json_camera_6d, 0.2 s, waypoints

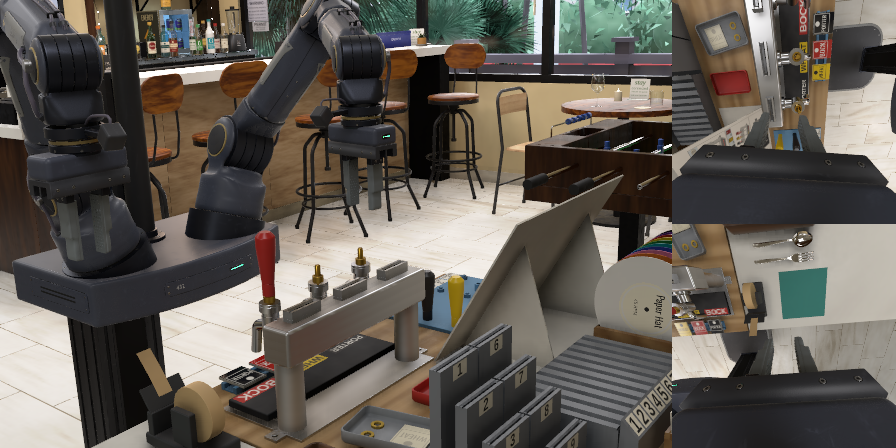R -307 28 1005, 4 97 25, -64 22 -74, 30. L 44 -39 1298, 4 97 25, -65 -16 74, 41. Base. Camera 579, -4 -97 -25
{"right": {"position": [-0.307, 0.028, 1.005], "rotation": [0.770, 0.132, -0.624, -0.637, 0.220, -0.739], "gripper": 0.030}, "left": {"position": [0.044, -0.039, 1.298], "rotation": [-0.758, 0.193, -0.623, -0.651, -0.161, 0.742], "gripper": 0.041}, "base": [0.000, 0.000, 0.000]}

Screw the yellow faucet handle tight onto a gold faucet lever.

{"right": {"position": [-0.307, 0.028, 1.005], "rotation": [0.769, 0.130, -0.626, -0.638, 0.222, -0.737], "gripper": 0.030}, "left": {"position": [0.092, -0.022, 1.344], "rotation": [-0.412, 0.245, -0.878, -0.910, -0.063, 0.410], "gripper": 0.041}, "base": [0.001, -0.001, 0.000]}
